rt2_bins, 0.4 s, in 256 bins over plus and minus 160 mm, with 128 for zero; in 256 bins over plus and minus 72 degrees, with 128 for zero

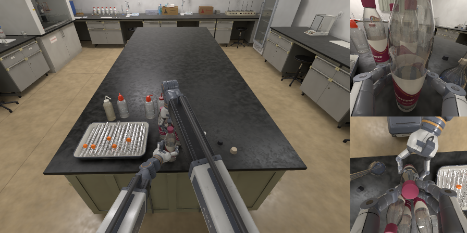R 683 6 251, 0 0 -100, 1 100 0, 24, tips 0 -19 144, 12 21 145, -12 22 145. L 684 8 122, 86 -41 -31, -43 -90 0, 53, tips 0 35 145, 12 -34 146, -12 -35 146. Camera 47 -2 862, 77 -2 -64, -2 -100 0

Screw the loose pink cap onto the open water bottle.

0 126 129 127 128 128 50 237 128 128 128 128 128 128 128 128 128 128 128 128 128 128 128 178 128 128 128 128 128 128 128 128 128
